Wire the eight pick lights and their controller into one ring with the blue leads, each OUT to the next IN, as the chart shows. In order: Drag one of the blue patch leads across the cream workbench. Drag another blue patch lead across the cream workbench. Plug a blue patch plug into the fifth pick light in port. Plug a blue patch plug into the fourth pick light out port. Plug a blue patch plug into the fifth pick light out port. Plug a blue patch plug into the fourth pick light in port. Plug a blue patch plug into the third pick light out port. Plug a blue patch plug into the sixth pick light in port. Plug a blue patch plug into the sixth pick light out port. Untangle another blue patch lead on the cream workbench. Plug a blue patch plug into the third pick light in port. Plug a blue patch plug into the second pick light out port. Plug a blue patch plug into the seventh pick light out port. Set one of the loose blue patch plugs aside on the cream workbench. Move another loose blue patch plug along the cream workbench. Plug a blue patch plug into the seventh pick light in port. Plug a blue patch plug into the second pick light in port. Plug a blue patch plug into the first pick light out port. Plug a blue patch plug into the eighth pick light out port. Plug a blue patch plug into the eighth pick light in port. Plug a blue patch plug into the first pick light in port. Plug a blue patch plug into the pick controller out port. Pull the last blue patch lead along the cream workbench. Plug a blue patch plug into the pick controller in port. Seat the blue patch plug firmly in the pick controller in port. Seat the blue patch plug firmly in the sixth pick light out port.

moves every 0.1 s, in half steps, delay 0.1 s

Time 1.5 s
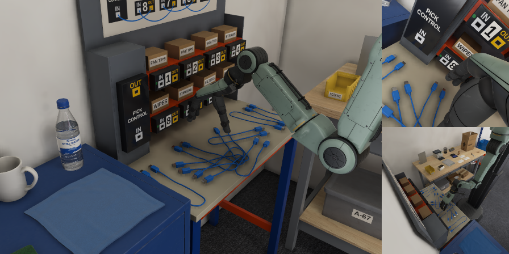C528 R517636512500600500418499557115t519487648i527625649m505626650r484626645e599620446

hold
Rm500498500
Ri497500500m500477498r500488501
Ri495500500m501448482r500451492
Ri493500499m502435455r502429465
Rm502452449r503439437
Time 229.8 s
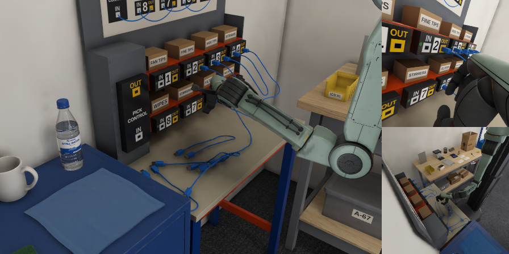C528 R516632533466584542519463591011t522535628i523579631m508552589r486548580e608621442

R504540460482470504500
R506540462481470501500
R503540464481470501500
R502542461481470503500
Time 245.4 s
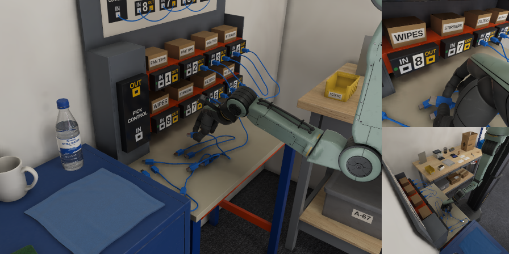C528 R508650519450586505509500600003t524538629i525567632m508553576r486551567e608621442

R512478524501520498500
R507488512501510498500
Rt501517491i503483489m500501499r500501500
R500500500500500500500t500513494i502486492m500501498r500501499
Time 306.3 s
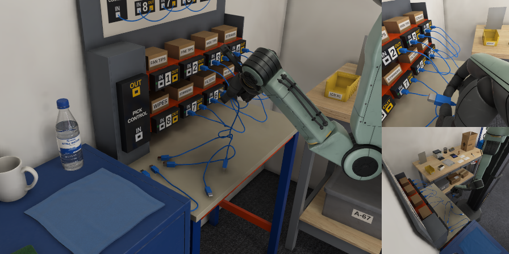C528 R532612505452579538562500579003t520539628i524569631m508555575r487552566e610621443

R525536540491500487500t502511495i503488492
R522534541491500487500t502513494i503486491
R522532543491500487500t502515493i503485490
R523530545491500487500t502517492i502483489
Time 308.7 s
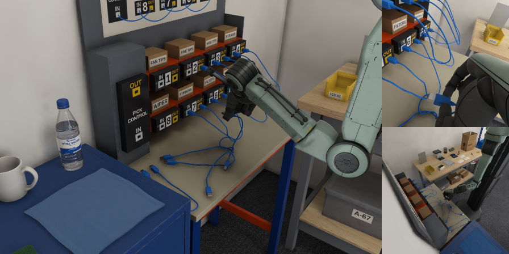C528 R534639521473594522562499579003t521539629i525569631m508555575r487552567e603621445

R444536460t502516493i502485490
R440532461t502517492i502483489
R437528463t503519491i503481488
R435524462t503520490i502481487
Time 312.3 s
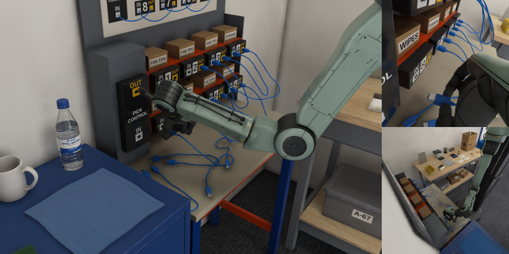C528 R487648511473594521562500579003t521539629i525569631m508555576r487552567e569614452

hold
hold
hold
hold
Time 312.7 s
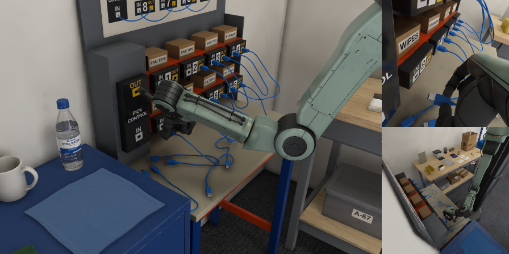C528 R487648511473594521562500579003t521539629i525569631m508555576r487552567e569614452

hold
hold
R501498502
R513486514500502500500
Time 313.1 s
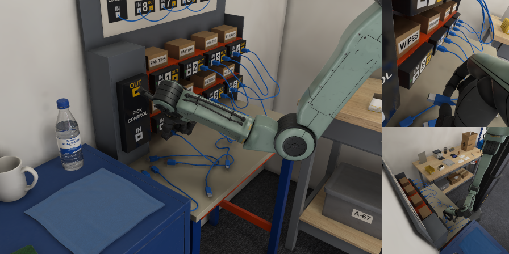C528 R488648511473594521562500579003t521539629i525569631m508555576r487552567e569614452

R524470527501504502500
R535456540503506503500
R545446549503506503500
R548442554505506505500t502511496i501489494
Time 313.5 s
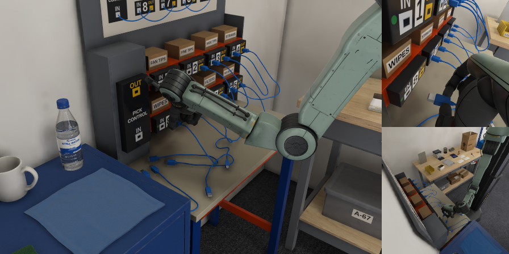C528 R495639519472593524564500576003t521539629i525569631m508555576r487552567e572615454

R547442556505508505500t502513494i501487492
R546444560503506503500t503515493i502485491
R543448563502504501500t503517492i504483489
R542450567t503516493i503484490
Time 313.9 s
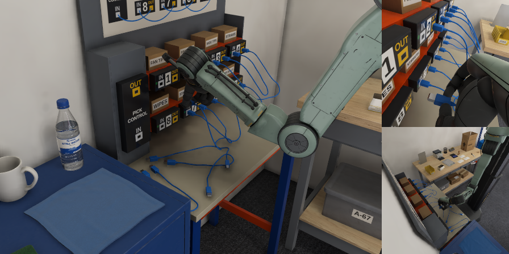C528 R505626532470592527567501574003t520539629i524569631m508555576r487552567e574615459

R539452570t503517492
R531454570t503514493i502485491
R520460567t502514494i498487492
R496472553t502512495i496489494m500500499r500500499
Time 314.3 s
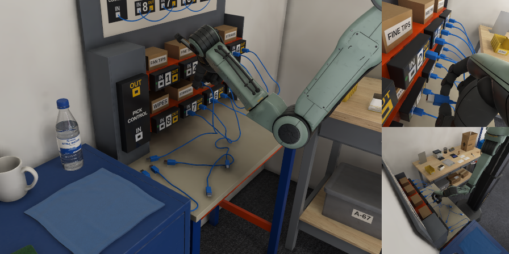C528 R513616548470592527568501574002t521540629i531568631m508555576r487552567e571612467

R480486536502500501500t502511495i496490494
R483492518t503510496i499490494
Rt503509496
Rm500499501r500500501
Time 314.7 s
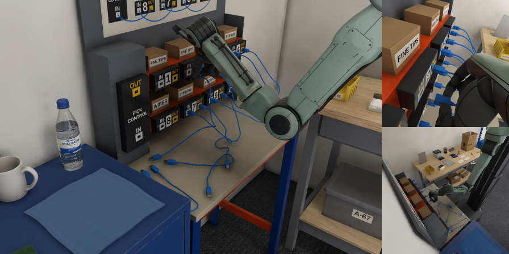C528 R510614553470591527568500574003t521539629i524569631m508555575r487552566e568610470

R501500498
hold
hold
R498500501501500496500
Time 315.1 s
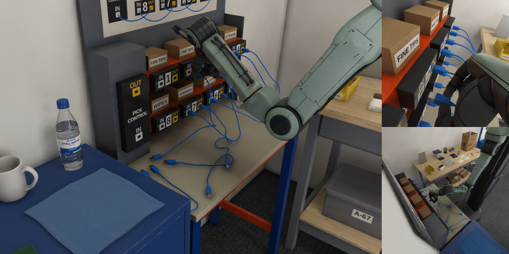C528 R510614553470591528568500574003t522539629i524569631m508554576r487552567e568610470

R497498503500500492500
R495496505498498491500
R494496507498498491500
R497498505498498491500
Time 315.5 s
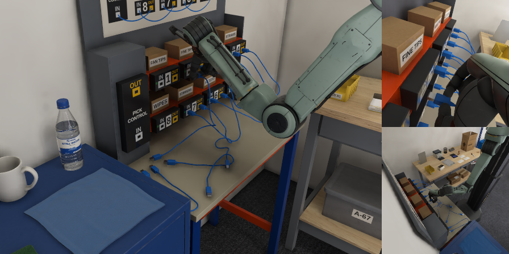C528 R509614554476593527567496574003t522539629i524569631m508554576r487552567e565608472

R495498505500500492500
R494498507500500494500
R492500508
R492500508
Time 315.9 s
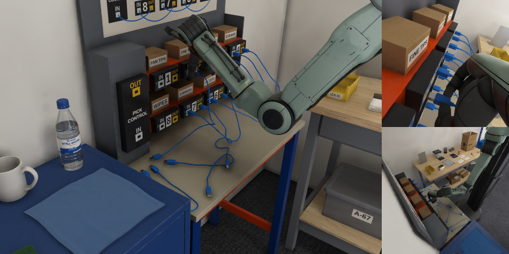C528 R508614555480594526566494575003t522539629i524569631m508554576r487552567e563607473

R492500508
R495498505
R496498501t501512495i502488493
Rt502514494i503486492
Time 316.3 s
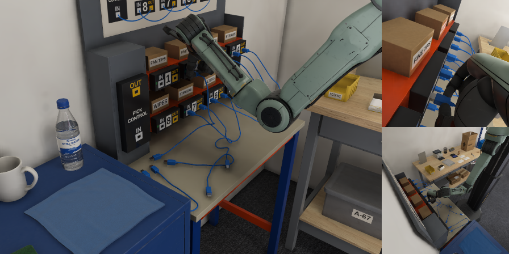C528 R507613556480594526566494575003t521539629i524569631m508554576r487552567e562606474

Rt502516492i503484490
Rt503518491i504483489
Rt503519490i502481488
R496500499501498498500t503519490i501481487
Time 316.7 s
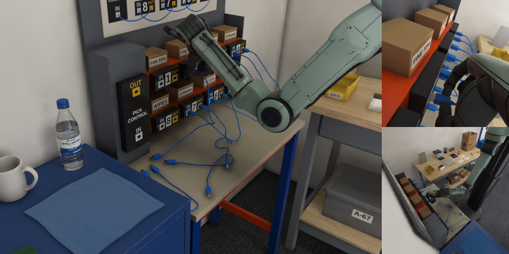C528 R507613556480594526566494575002t520540629i524569631m508554576r487552567e562606474

R498500499t504518491i504482488
Rt503519490i504481487
Rt503520490i504480487
R495502503499502502500
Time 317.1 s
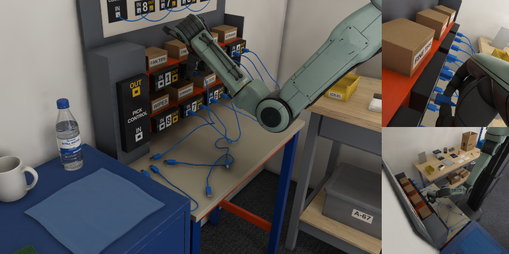C528 R507613556480594526566493575002t520540629i525569631m508554576r487552567e562606474

R490500506t503519491i503481488
R486500507499502504500t504520490i504480487
R484500506499504504500i503480487
R482500506499504504500
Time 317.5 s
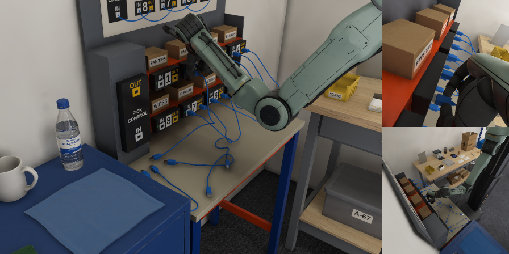C528 R506613557478594526568496573002t519540629i524569632m508554576r487552567e561605475

R481500509499504504500
R479500511
R477500510499502502500
R481502509499502502500
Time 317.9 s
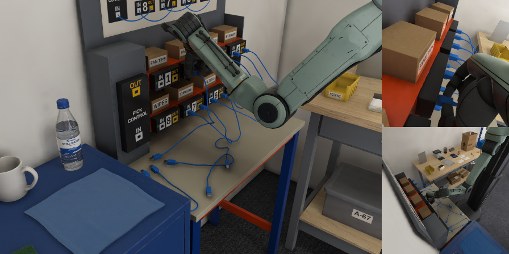C528 R504613558477594526571497571002t517541628i525569632m508554576r487552567e559604476

R486500507
hold
hold
R491500502t505513494i502486492
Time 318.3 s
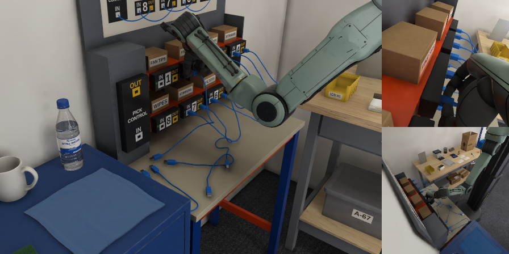C528 R503613558477594526571498570002t517541628i525569632m508554576r487552567e559603476

R496500499t501503499i500496499
R497502497t500499500i501500500
R499498498500500500500i500501500
R502478494t500498500
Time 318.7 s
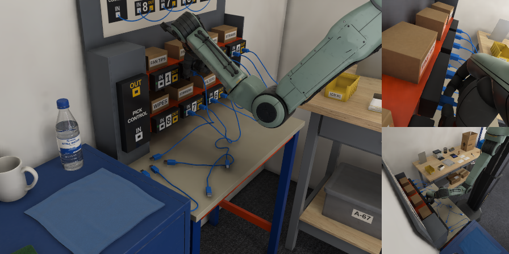C528 R503613558476594526571498570004t517540628i524571633m508554576r487552567e559604476

R506456487i500500499
R497456458503500505500t500496500i500503499
R485472430508498510500t502493501i499508499m500499506r500498505
R477502415510492511500t504495500i499507499m500498509r500499506
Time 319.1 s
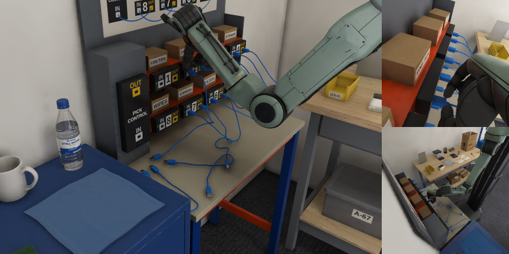C528 R502605550472592529570499571009t517536628i524575632m508553577r487552568e558605472

R474528419508486510500t504498500m500498509r500499506
R475556438502476507500t503501500m500500507r500499506
R477574455501468504500t502501500m500501505r500498505
R479580461499464502500r500498505
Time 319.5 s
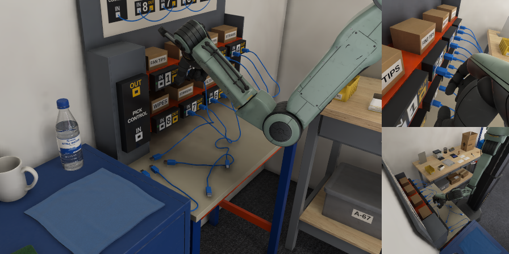C528 R496615535463589527557499582012t521534629i523579631m508552587r487550577e568612461

R481578462499462502500i500499500
R480576459501462504500m500500501
R480578459501464504500
R481580462499464504500
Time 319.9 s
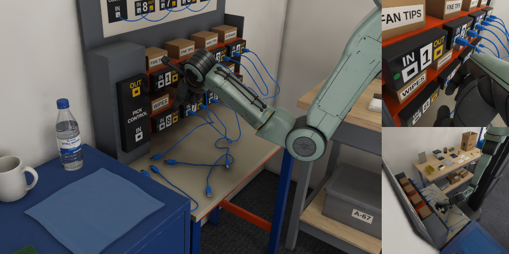C528 R491632526456588516532500595012t522534628i523578631m508552589r487548579e582618454

R479580461499462504500
R479580461501464504500
R479580461501464504500
R478586465499466504500
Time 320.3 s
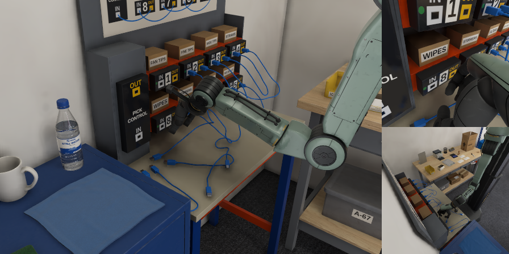C528 R486650516452587503505500600012t522534628i523578631m508552589r487548579e592620450

R478588474499470504500
R480576489499482504500
R485556502499492502500
R490530506
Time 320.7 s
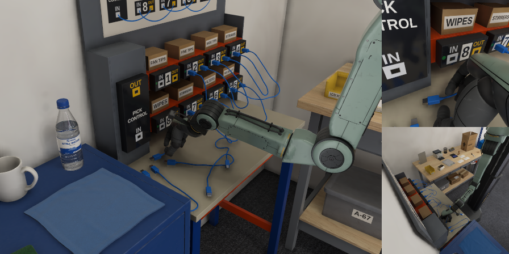C528 R481666513450587495490500599012t522534628i523578631m508552589r487548579e594620449

hold
hold
R502500501
hold
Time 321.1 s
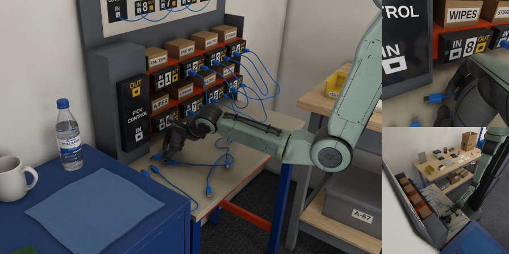C528 R481667513450587495490500599012t522534628i523578631m508552589r487548579e593620449

hold
hold
R498500501
hold
R500500500
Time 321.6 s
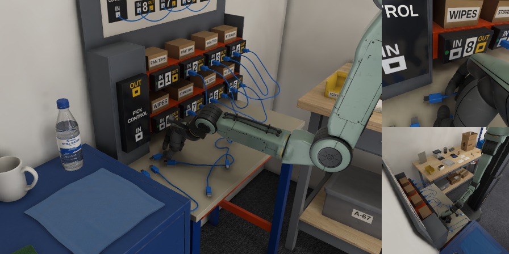C528 R481668513450587495490500599012t522534628i523578631m508552589r487548579e593620449

hold
hold
R485512510
R471524523500498500500
R469532525
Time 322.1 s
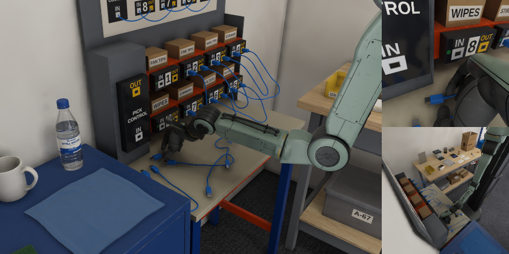C528 R477670516450587494489500599012t522534628i523578631m508552589r487548579e590620451

R474536520500498500500
R485534510
R495530503
R498528499i499504503
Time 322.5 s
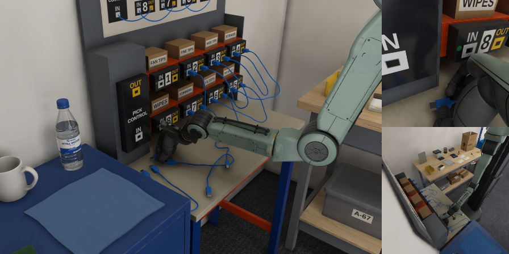C528 R474675519449586495489499599010t522534628i524574627m508552589r487548579e586619454

Ri498506505
Ri498507506
Ri498508507
Ri498509508
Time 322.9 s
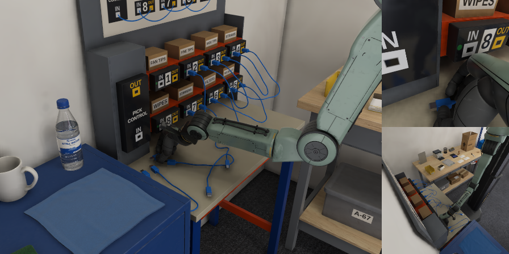C528 R474675519449586495489499599010t522534628i524574626m508552589r487548579e586619454

R501520498i497510509
R500510500499490496500i497511509
R501500502499484496500i497512510
R514502516i497514510
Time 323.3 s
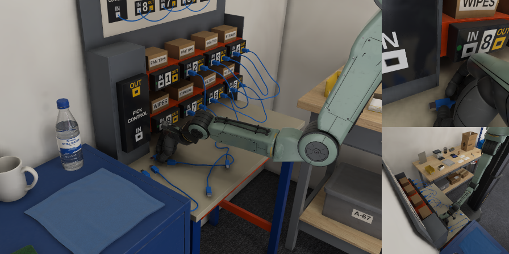C528 R474674519449586493484499599010t522534628i524575628m508552589r487548579e587619453

R524508527499494496500i497514509
R512518518i498510504
R494520498i501494496
R484518483i502493495
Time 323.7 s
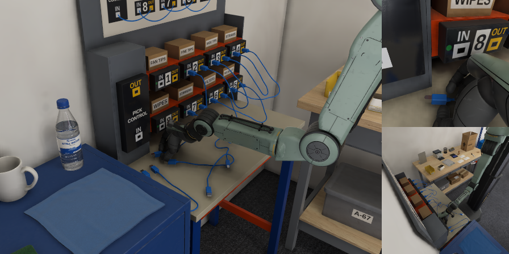C528 R477676522450586492482499598015t523535628i522586635m508552589r487548579e588619454

R477518477i502492495
R483512485t498500500i501495497
Rt498500501
Rt499499501i500499500
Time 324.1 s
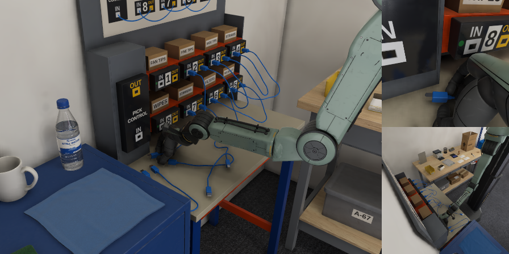C528 R474677520451587492482499598010t523535628i523577630m508552589r487549580e586619454

R497508495t500501499i501497499m500500499r500500499
Rt500499501i500501501m500500501r500499500
hold
Rt499498501i499503501m500500501
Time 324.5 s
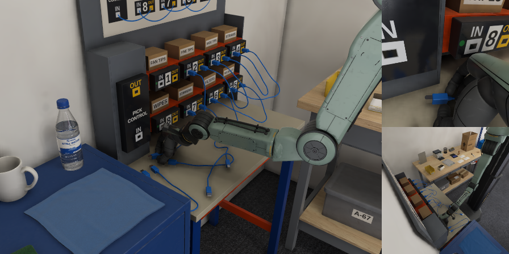C528 R474677519451587492482499598009t523536628i524577630m508552590r487548580e586619454

hold
Rt499498501
R500506500t499503501i500496500
R507506506
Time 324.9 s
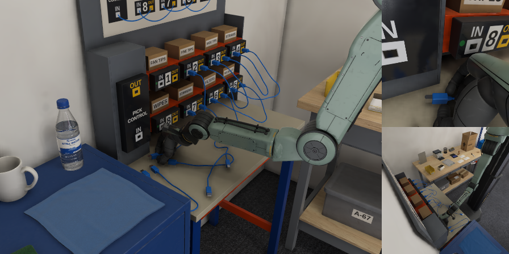C528 R474677519451587492482499598010t523536628i523578630m508552590r486548580e586619454

R508506508i501495500
Rt500503500i501495500r500501500
Rt499502500i500495500
Ri500495500
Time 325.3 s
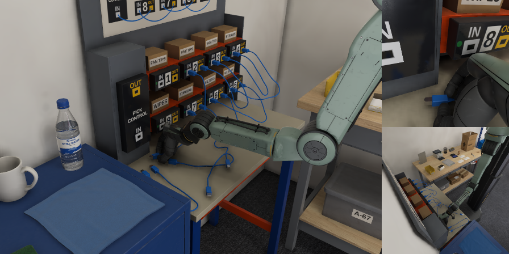C528 R475677520451587492482499598004t523539629i524572631m508552590r486548579e586619454

Rt500501498i501496498m500500499
Rt500510495i502489494m500500496r500501498
Rt502518491i504482490r500500496
Rt502519491i504482490m500500496
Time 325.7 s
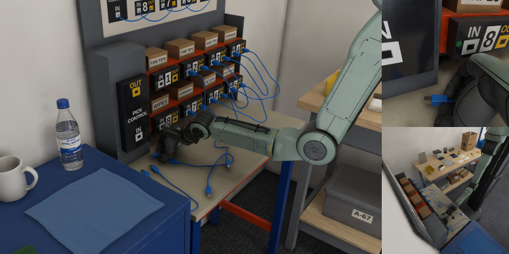C528 R475677521451587492482499598001t523541628i524569630m508552587r486548577e586619454

R514502502498504499500m500500496r500500496
R533498507499510498500t502518491i504482490m500500496r500500497
R547498510499514498500i504481489m500500496r500501497
R549500511499514498500t501519490m500500496r500501497
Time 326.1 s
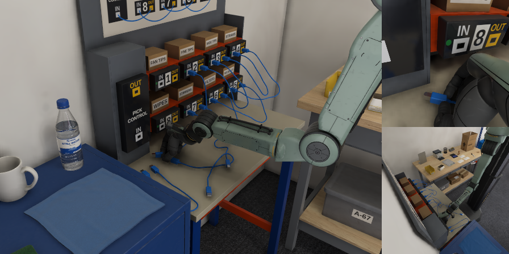C528 R481677522452587494488500599000t523541628i524569631m508552582r486548572e590620453

R547502510501514498500
R541504509501512498500m500500496r500501497
R530506506501508498500t501518491i503482490
Rt502520489i504481488m500501497r500501498
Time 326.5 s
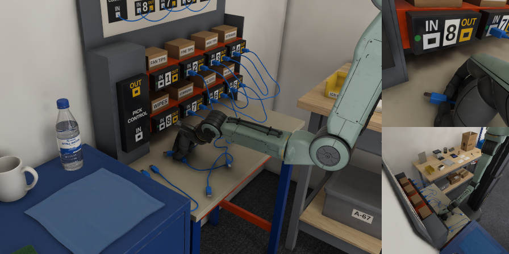C528 R490677524452588499496500600000t523541629i525568631m508553578r486550569e595620450

Rr500502499
Ri502480488m500501499r500502499
hold
R500500500500500500500
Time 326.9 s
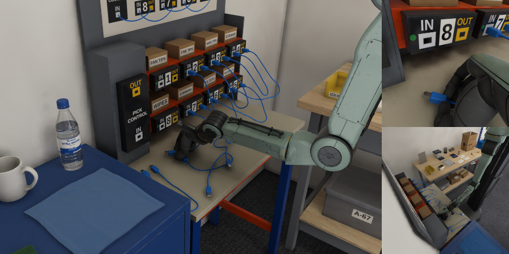C528 R490677524453588499497500600001t524541629i525568631m508554576r486552568e595620450

hold
hold
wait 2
Rt501519490i503482489
Rt500510495i501492494m500499505r500498504
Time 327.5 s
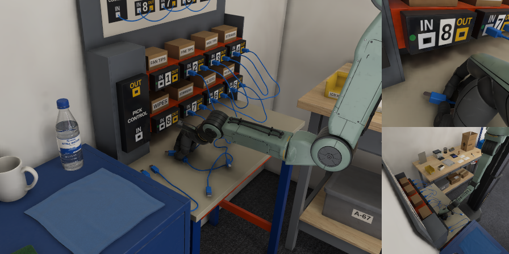C528 R490677524453588499497500600001t524541629i525568631m508554576r486552567e595620450

Rt499498499i499504498m500498509r500499508
Rt499493500i499510499m500499508r500497510
Rt499492501i498510500m500500508r500498509
Ri499508501m500501506r500499508
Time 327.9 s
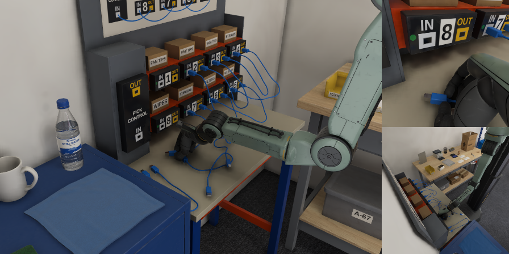C528 R490677524453588499497500600006t522538628i524575630m508552584r486549576e595620450

Rt500498500i500502500
hold
Rr501500501
Ri500499500
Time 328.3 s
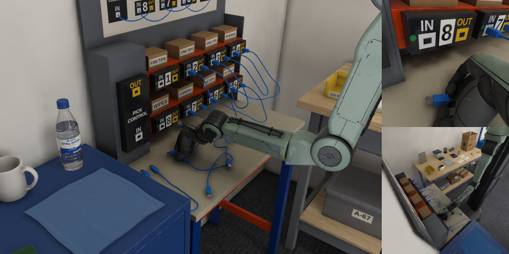C528 R490677524453588499497500600012t522534629i523579630m508553589r486548582e595620450

Rr501500500
Rr500500499
R500498500500498500500
R501494498498492499500r500500498
R499490498498486501500r500500498
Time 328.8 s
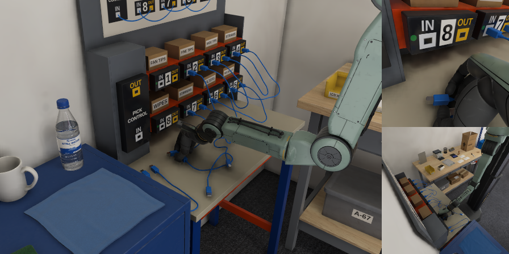C528 R490677524453588498495499600012t522534628i523578630m508553590r487548582e595620450

R494494500499480504500
R491498502499478504500
R491500502499478502500
R491500502499476502500
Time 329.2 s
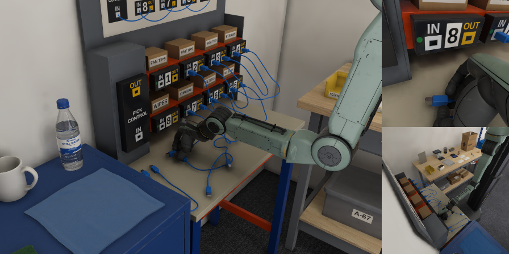C528 R489676524453588490480500598012t522534628i523578630m508553590r487548580e595620451

R492500500499476504500
R494504500499480504500
R494512500499484502500
R496514501500490500500
